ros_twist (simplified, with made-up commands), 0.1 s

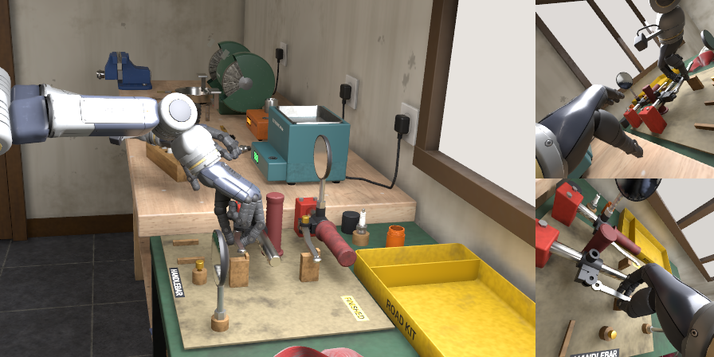R 559 -77 81, -7 -14 -99, 85 -52 2, 6, tips 15 36 124, 24 57 126, 6 58 125, -10 42 56, -22 42 51. L 612 164 125, 39 -59 -71, -39 59 -71, 96, tips 15 12 123, 21 -106 124, 4 -106 125, -13 -107 122, -28 -104 102. Base. Camera 110 -1009 544, 45 83 -32, 89 -46 4

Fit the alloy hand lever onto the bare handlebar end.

right_twist: {linear: {x: 0.012, y: 0.005, z: -0.036}, angular: {x: 0.37, y: -0.32, z: 0.01}}
right_gripper: {position: 0.000}
right_thumb: {thumb_x: 0.000, thumb_y: 0.000, thumb_z: 0.000}
right_index: {index_x: 0.000, index_y: 0.000, index_z: 0.000}
right_middle: {middle_x: 0.000, middle_y: 0.000, middle_z: 0.000}
right_ring: {ring_x: 0.000, ring_y: 0.000, ring_z: 0.000}
right_little: {little_x: 0.000, little_y: 0.000, little_z: 0.000}
left_twist: {linear: {x: 0.000, y: 0.000, z: 0.000}, angular: {x: 0.00, y: 0.00, z: 0.00}}
left_gripper: {position: 0.096}
left_thumb: {thumb_x: 0.000, thumb_y: 0.000, thumb_z: 0.000}
left_index: {index_x: 0.000, index_y: 0.000, index_z: 0.000}
left_middle: {middle_x: 0.000, middle_y: 0.000, middle_z: 0.000}
left_ring: {ring_x: 0.000, ring_y: 0.000, ring_z: 0.000}
left_little: {little_x: 0.000, little_y: 0.000, little_z: 0.000}
cmd_vel: {linear: {x: 0.000, y: 0.000}, angular: {z: 0.00}}
